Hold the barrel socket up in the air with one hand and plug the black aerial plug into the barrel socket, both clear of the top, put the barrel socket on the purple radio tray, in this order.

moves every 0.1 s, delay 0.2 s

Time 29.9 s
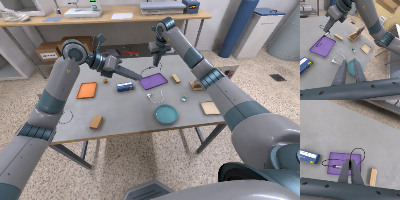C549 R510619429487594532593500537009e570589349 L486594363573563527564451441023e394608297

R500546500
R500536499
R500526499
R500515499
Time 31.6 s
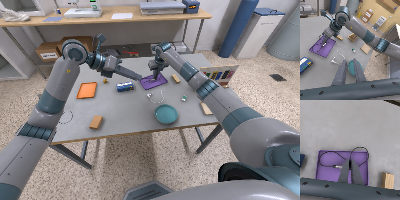C549 R510647430487595530594501535009e569601344 L486594363573563527564451441023e394608297

hold
hold
hold
R499499498500500499517
hold
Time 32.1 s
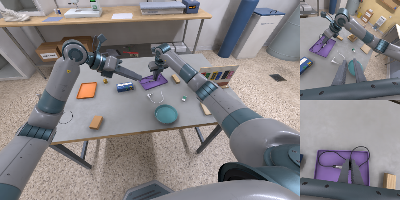C549 R510648431487594530594501535009e568603343 L486595363573563527564451441023e394608297

hold
R500498499
hold
R500496499
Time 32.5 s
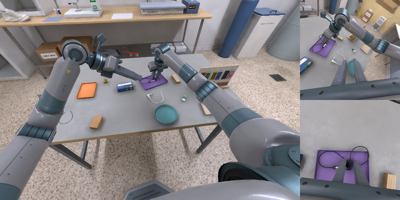C549 R509649430488595530594501535026e568603344 L486595363573563527564451441023e394608297

R500493498
R500486497
R501478496
R502468494
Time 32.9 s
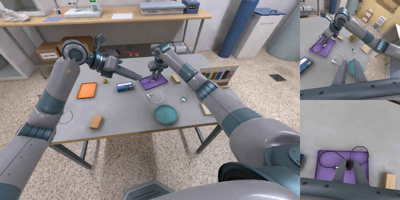C549 R509647430488595530594501535026e568602344 L486595363573563527564451441023e394608297

R503459492
R504451489
R505446487
R505447487
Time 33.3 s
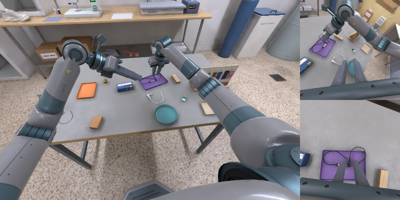C549 R510637429488595530594501535026e570599345 L486595363573563527564451441023e394608297

R504453488
R503464491
R502475493
R501486495
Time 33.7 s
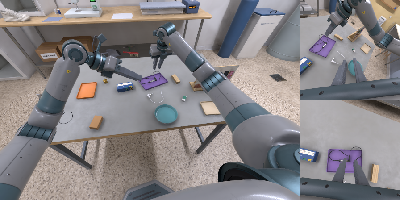C549 R512621425488594531594501535026e573593347 L486595363573563527564451441023e394608297

hold
R500497498
hold
hold
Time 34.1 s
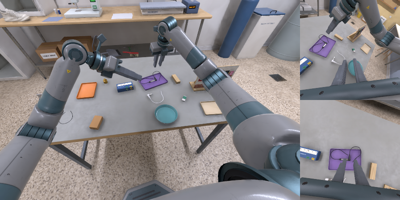C549 R512616424488595530594501535026e573590348 L486595363573563527564451441023e394608297

hold
hold
hold
hold
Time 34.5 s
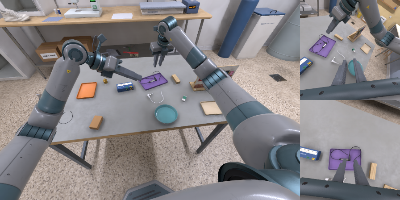C549 R512616424488595530594501535026e573590348 L486595363573563527564451441023e394608297

hold
hold
hold
hold
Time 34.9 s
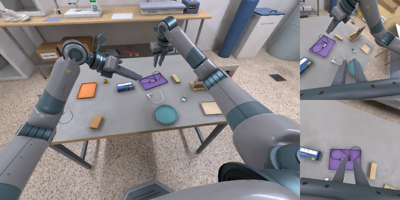C549 R512616424488595530594501535026e573590348 L486595363573563527564451441023e394608297

done
